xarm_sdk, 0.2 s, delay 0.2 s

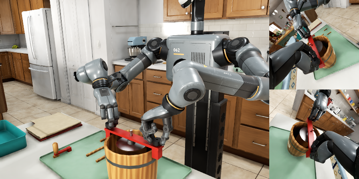R 595 -77 234, -1 0 -100, 48 88 0, 20, tips 16 31 123, 25 63 123, 6 71 124, -14 43 56. L 606 144 236, 0 -1 -100, -7 100 -1, 22, tips 16 -28 123, 25 -68 124, 6 -65 123, -14 -43 56. Camera 1135 515 576, -73 -63 -26, -65 76 -3
right.set_servo_cartesian([594.7, -76.5, 233.6, -179.9, -0.6, 151.1])
right.set_gripper_position(175)
right.move_thumb(15.7, 30.9, 122.7)
right.move_index(25.0, 63.2, 123.3)
right.move_middle(5.6, 71.2, 124.2)
right.move_ring(-13.5, 42.6, 56.3)
left.set_servo_cartesian([605.7, 144.1, 236.3, -179.2, -0.2, -176.2])
left.set_gripper_position(195)
left.move_thumb(15.8, -28.1, 123.1)
left.move_index(25.4, -67.9, 124.3)
left.move_middle(5.6, -65.4, 123.3)
left.move_ring(-13.6, -42.8, 56.0)

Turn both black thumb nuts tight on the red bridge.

right.set_servo_cartesian([597.2, -75.6, 234.6, -180.1, 0.1, 124.3])
right.set_gripper_position(38)
right.move_thumb(18.5, 55.5, 113.0)
right.move_index(24.5, 55.8, 121.0)
right.move_middle(5.6, 57.3, 119.2)
right.move_ring(-13.5, 42.8, 56.0)
left.set_servo_cartesian([605.4, 144.7, 236.9, -179.1, -0.2, -176.4])
left.set_gripper_position(64)
left.move_thumb(17.9, -52.3, 114.4)
left.move_index(24.5, -53.3, 120.1)
left.move_middle(5.6, -55.5, 119.4)
left.move_ring(-13.4, -42.6, 56.1)
